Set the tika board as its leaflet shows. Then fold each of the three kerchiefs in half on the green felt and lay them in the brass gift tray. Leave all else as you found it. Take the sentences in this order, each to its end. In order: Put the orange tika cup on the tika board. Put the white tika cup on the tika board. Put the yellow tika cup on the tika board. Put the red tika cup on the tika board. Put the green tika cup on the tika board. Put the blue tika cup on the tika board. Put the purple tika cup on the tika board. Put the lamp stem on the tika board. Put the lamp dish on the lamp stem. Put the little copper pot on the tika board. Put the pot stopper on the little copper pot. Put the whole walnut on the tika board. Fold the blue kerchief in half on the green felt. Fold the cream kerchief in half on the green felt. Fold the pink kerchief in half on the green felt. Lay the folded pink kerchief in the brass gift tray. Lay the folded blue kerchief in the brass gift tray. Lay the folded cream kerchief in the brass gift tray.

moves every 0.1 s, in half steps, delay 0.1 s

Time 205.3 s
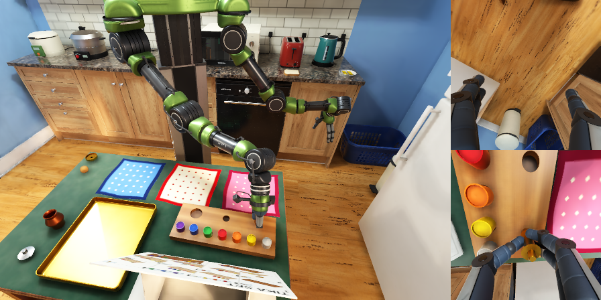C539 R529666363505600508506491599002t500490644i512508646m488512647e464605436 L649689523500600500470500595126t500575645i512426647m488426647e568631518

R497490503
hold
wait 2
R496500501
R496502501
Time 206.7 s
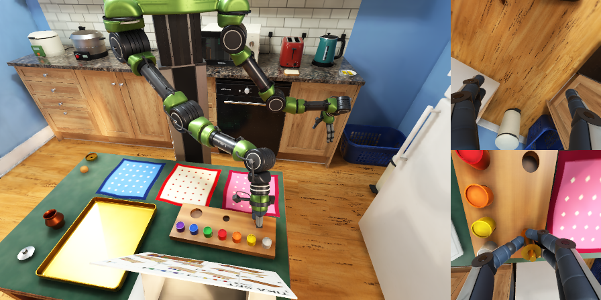C539 R529666363506600508506492599003t500490644i512508646m488512647e464605436 L648689523500600500470500595126t500575645i512426647m488426647e568631518

Rt500498500i500503500m500503500
Rt500497500i500505500m500504500
Rt500492500i500511500m500508499
R499498503t500482501i500521501m500518499
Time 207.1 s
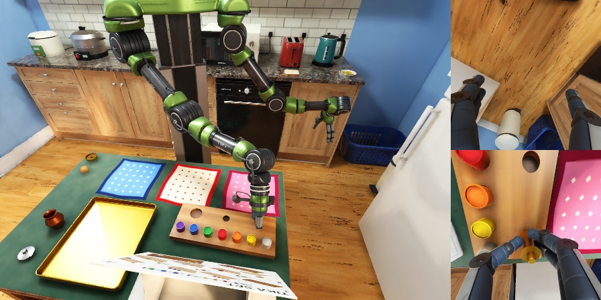C539 R528666363505600508506492599009t500487644i512510646m488515647e464605436 L648689523500600500470500595126t500575645i512426647m488426647e568631518

Rt500481501i500521501m500518499
Ri500514501m500513500
Rm500505500
Ri500502500
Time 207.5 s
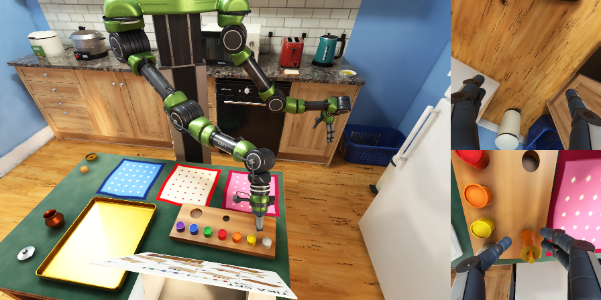C539 R529666363505600508506492599048t500467645i512532647m488533647e464605436 L649689523500600500470500595126t500575645i512426647m488426647e568631518

hold
R497492503496500501500
R498480505491502505500
R498468507488502509500
R499460509488502509500
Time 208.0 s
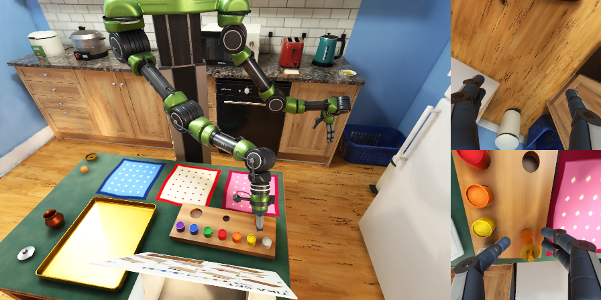C539 R529665363505600506507493600050t500466645i512533647m488533647e464606437 L649689523500600500470500595126t500575645i512426647m488426647e568631518

R498454507489502506500
R496452506493504505500
R496448506
R494446507498504501500
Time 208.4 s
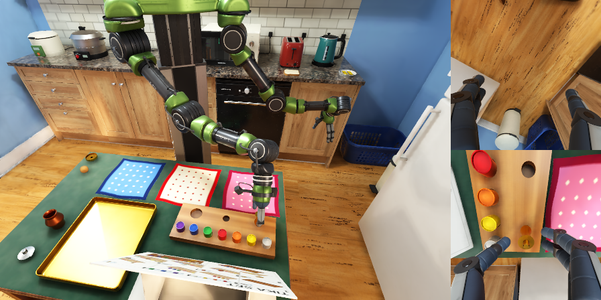C539 R529659364501600500508500600050t500466645i512533647m488533647e465607439 L649689523500600500470500595126t500575645i512426647m488426647e568631518

R493452505
hold
hold
hold
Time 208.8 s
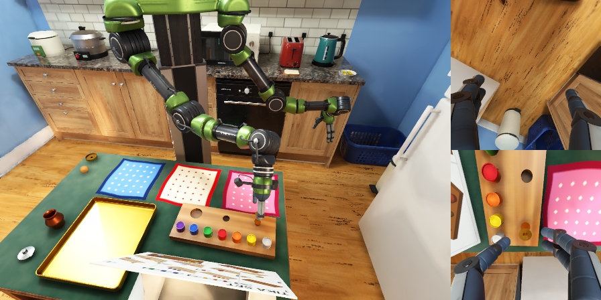C539 R528652364500600499510501600050t500466645i512533647m488533647e465607439 L649689523500600500470500595126t500575645i512426647m488426647e568631518

hold
hold
R484496508500502500500t500492500i500508500m500508500
R466496513t500485500i500515500m500515500
R440498522500504500500
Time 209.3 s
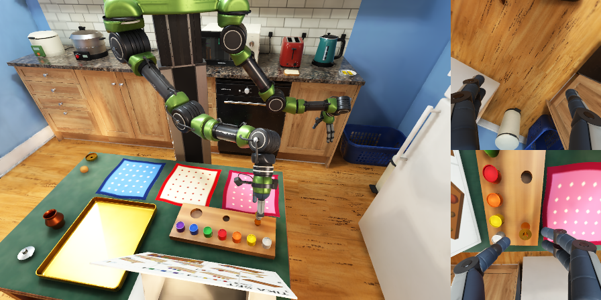C539 R528651364500600500510500599052t500465645i512534647m488534647e465607439 L649689523500600500470500595126t500575645i512426647m488426647e568631518

R419498528502506499500
R395498534502510499500
R380498540500512500500
R371498543501512502500
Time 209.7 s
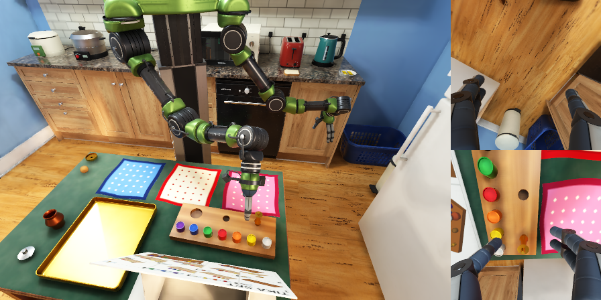C539 R517651368501600500513500599078t500452645i512547647m488547647e458618443 L649689523500600500470500595126t500575645i512426647m488426647e568631518

R367498545501514502500
R367498543501514502500
R366500541501516502500
R364502542501518502500
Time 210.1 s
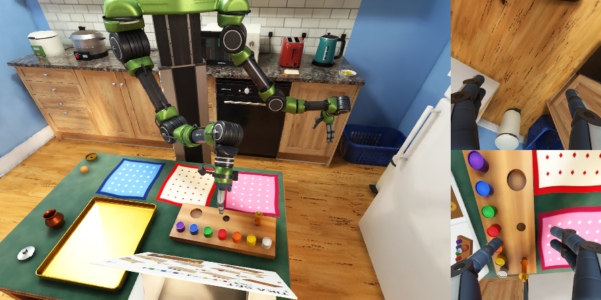C539 R497651375501600499520500598079t500451645i512547647m488548647e446630450 L648689523500600500470500595126t500575645i512426647m488426647e568631518

R363504540503518501500
R363506540502520499500
R363508540500520500500
R363508540501520502500
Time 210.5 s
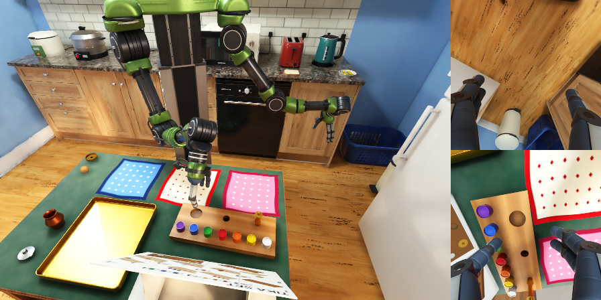C539 R475651381501600500530500596079t500451645i512547647m488548647e434639457 L648689523500600500470500595126t500575645i512426647m488426647e568631518

R363508540501522502500
R363510538501522502500
R365510537500524500500
R365510539500524500500
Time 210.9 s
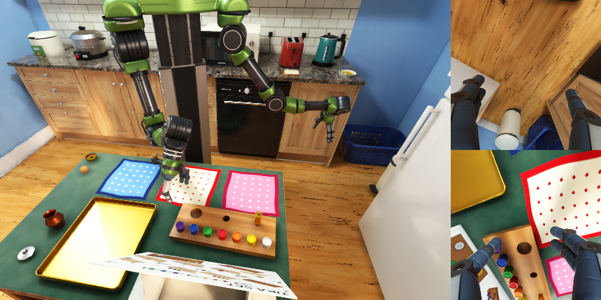C539 R454653387501600500541500591079t500451645i512547647m488548647e423644465 L648689523500600500470500595126t500575645i512426647m488426647e568631518

R366510541501524502500
R366512541501526502500
R366512541501526502500
R369512542501528502500
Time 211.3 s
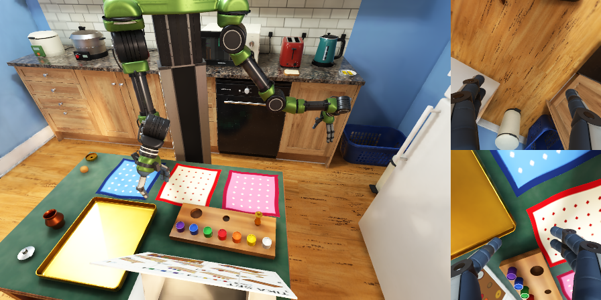C539 R433655393501600500553500585079t500451645i512547647m488548647e414648474 L648689523500600500470500595126t500575645i512426647m488426647e568631518

R369510544501528502500
R372510545500528500500
R372508545500528500500
R371508548500530500500
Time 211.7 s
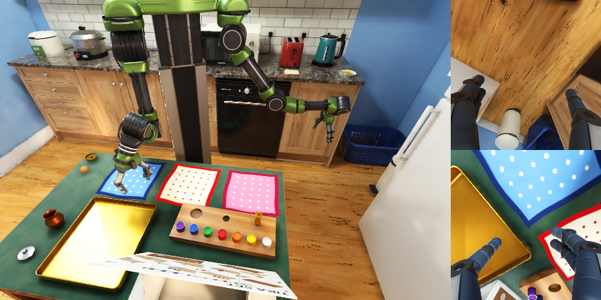C539 R412656399501600500565500576079t500451645i512547647m488548647e408649483 L648689523500600500470500595126t500575645i512426647m488426647e568631518

R369508550501534502500
R369508555501536502500
R370508559501538502500
R371508561501540502500
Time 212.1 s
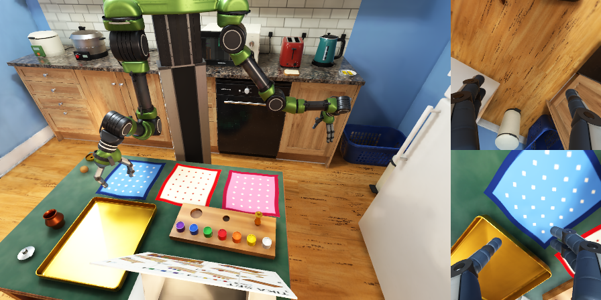C539 R391658407501600500577500563079t500451645i512547647m488548647e406650490 L648689523500600500470500595126t500575645i512426647m488426647e568631518

R372508564501540502500
R375508565501542502500
R382508567501542502500
R389508569501542502500
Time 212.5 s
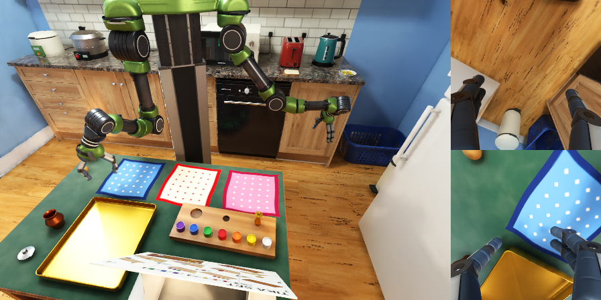C539 R371659417501600500589499545079t500451645i512547647m488548647e407650494 L648689523500600500470500595126t500575645i512426647m488426647e568630518

R397508568501542502500
R408508568501540502500
R418510571501538502500
R427510574501538502500
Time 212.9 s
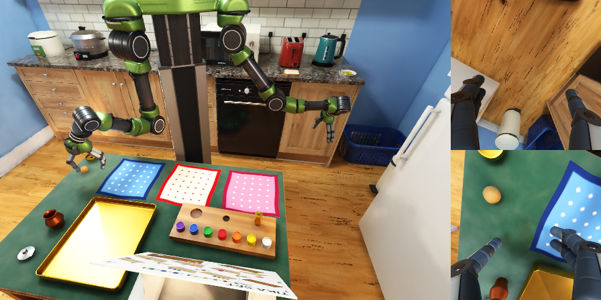C539 R355660427501600500597500523079t500451645i512547647m488548647e408650495 L648689523500600500470500595126t500575645i512426647m488426647e568630518

R433512578500538500500
R439512582500536500500
R443512589500536500500
R449512593503536501500
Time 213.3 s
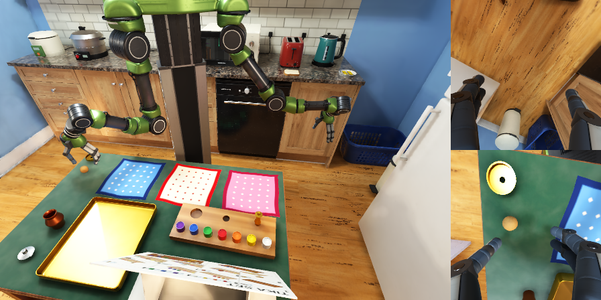C539 R345662438500600499600500505079t500451645i512547647m488548647e410650496 L648689523500600500470500595126t500575645i512426647m488426647e568630518

R456512595503534501500
R464512588503532501500
R474512580501528502500
R483510564500522500500
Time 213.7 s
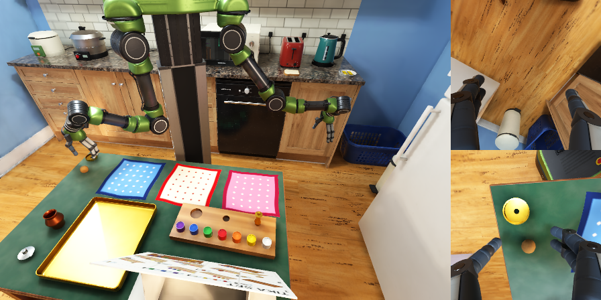C539 R337664452500600499599500486079t500451645i512547647m488548647e413649497 L648689523500600500470500595126t500575645i512426647m488426647e568630518

R488506547500516500500
R491504529
hold
hold
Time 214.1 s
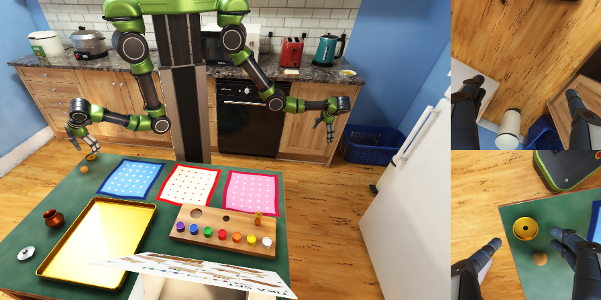C539 R334665462500600499597500474079t500451645i512547647m488548647e416649498 L648689523500600500470500595126t500575645i512426647m488426647e568630518

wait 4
R498502501
R498504501
hold
hold
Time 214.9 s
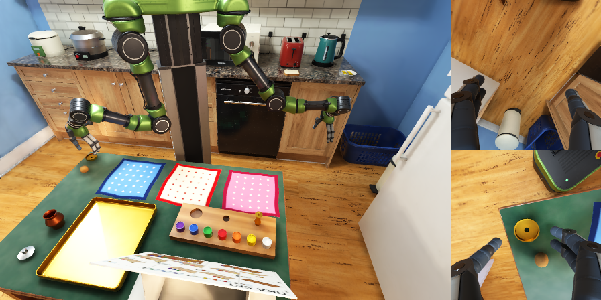C539 R334665463500600500596500473079t500451645i512547647m488548647e416649498 L648689523500600500470500595126t500575645i512426647m488426647e568630518

hold
R498506501
R498512501
R499522503
R497528503
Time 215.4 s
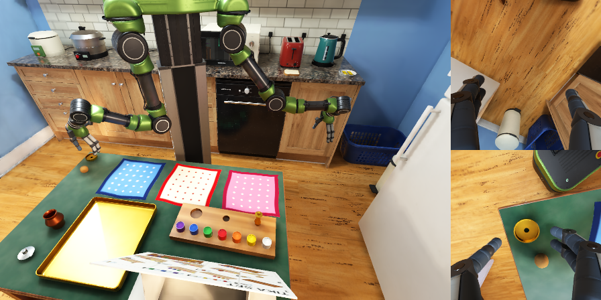C539 R334666463500600500596500473079t500451645i512547647m488548647e417649498 L648689523500600500470500595126t500575645i512426647m488426647e568630518

R497534503
R497536503
R499536503
R499534503
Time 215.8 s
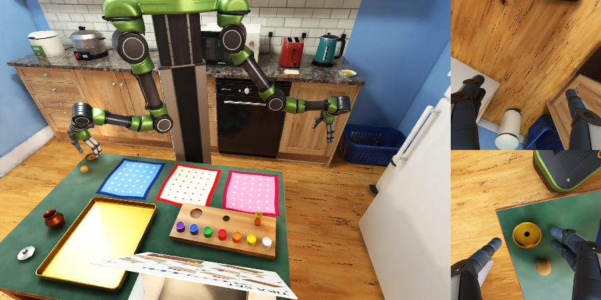C539 R334670463500600500596500473079t500451645i512547647m488548647e419649499 L648689523500600500470500595126t500575645i512426647m488426647e568630518

R498530501
R498524501
R498518501
R498512501
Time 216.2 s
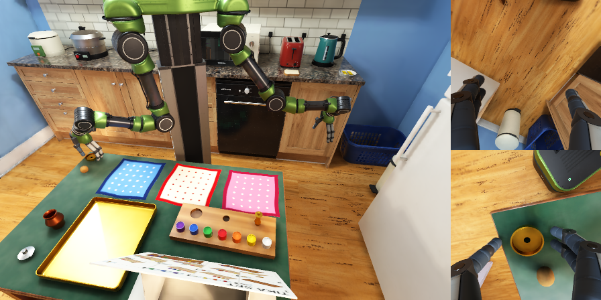C539 R334676463500600500596500473079t500451645i512547647m488548647e421648500 L648689523500600500470500595126t500575645i512426647m488426647e568630518

hold
hold
hold
Rt500504500i500496500m500496500
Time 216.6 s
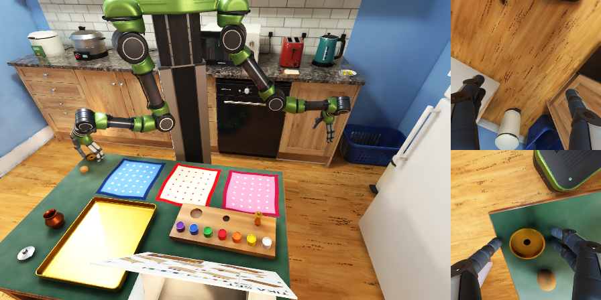C539 R334677463500600500596500473079t500451645i512547647m488548647e421648501 L648689523500600500470500595126t500575645i512426647m488426647e568630518

Rt500505500i500495500m500495500
Rt500505500m500495500
Rt500505500i500495500m500495500
Rt500505500i500495500m500495500
Rt500505500i500495500m500495500
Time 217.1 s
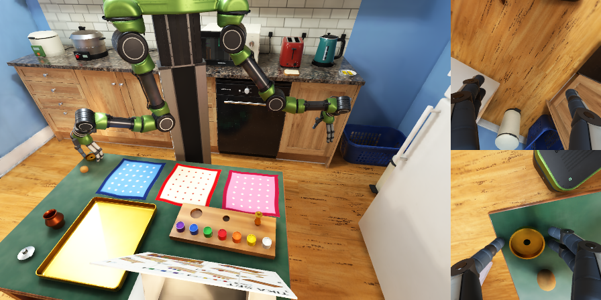C539 R334677463500600500596500473069t500457645i512543647m488542647e421648501 L648689523500600500470500595126t500575645i512426647m488426647e568630518

Rt500505500i500495500m500495500
Rt500505500i500495500m500495500
Rt500505500i500495500m500495500
Rt500505500i500495500m500495500
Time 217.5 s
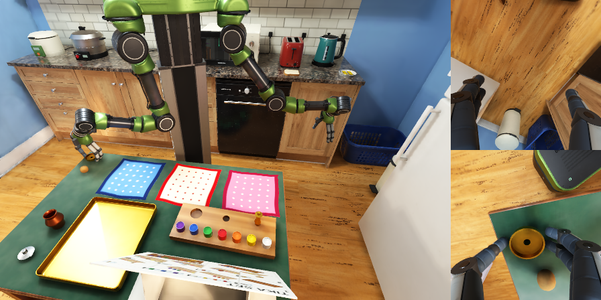C539 R334677463500600500596500473058t500463645i512539647m488537647e421648501 L648689523500600500470500595126t500575645i512426647m488426647e568630518

Rt500505500i500495500m500495500
Rt500505500i500495500m500495500
Rt500501500i500495500m500501500
Rt500499500i500495500m500501500
